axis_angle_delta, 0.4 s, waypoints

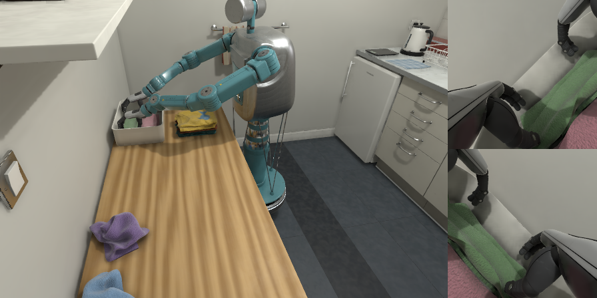R 729 -93 55, 32 2 -95, 94 9 33, 58, tips 15 11 124, 21 83 125, 4 83 125. L 735 95 54, 32 -4 -95, -94 12 -33, 57, tips 15 -10 125, 21 -83 125, 4 -83 125. Base. Camera 555 1406 772, -19 -80 -56, -97 23 0

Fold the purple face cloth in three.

right position: -0.4 0.0 2.0; rotation: 0.04 0.94 0.35 1.5; gripper: 5.0; thumb: 0.0 0.5 0.0; index: 0.0 -0.5 0.0; middle: 0.0 -0.4 0.0
left position: -0.4 -0.1 2.1; rotation: -0.08 1.00 0.00 1.5; gripper: 4.2; thumb: 0.1 -0.8 0.0; index: -0.1 0.6 0.0; middle: 0.0 0.3 0.0
base: 0.0 0.0 0.0
